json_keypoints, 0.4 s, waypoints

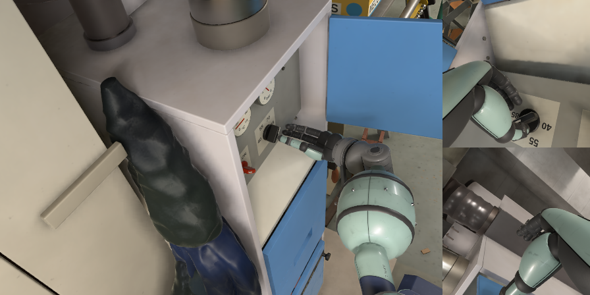R 442 -205 1510, 59 80 -7, 80 -60 -7, 96, tips 15 -12 123, 21 106 124, 4 106 125, -13 107 122. L 649 153 1268, 96 24 17, -29 67 68, 29, tips 15 -24 124, 21 -69 126, 4 -69 125, -12 -69 122. Camera 314 633 1897, 53 -44 -73, -77 -61 -19
{"right": {"points": [370.9, -301.7, 1518.3, 395.6, -170.8, 1514.1, 488.4, -239.9, 1506.2], "thumb": [14.9, -12.0, 123.1], "index": [21.1, 105.6, 124.2], "middle": [3.9, 106.3, 125.3], "ring": [-12.6, 106.7, 121.6]}, "left": {"points": [534.3, 124.2, 1248.2, 642.0, 169.4, 1285.3, 656.2, 136.1, 1251.6], "thumb": [14.8, -24.3, 124.4], "index": [20.7, -68.9, 125.7], "middle": [3.9, -68.7, 124.9], "ring": [-12.0, -69.0, 121.9]}}

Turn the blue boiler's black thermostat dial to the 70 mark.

{"right": {"points": [371.0, -301.7, 1518.1, 395.5, -170.8, 1514.1, 488.4, -239.8, 1506.2]}, "left": {"points": [552.9, 128.8, 1251.6, 660.7, 173.8, 1288.5, 674.8, 140.7, 1255.1], "thumb": [14.7, -24.4, 124.4], "index": [20.6, -69.0, 125.6], "middle": [3.9, -68.8, 124.9], "ring": [-12.0, -69.2, 121.9]}}
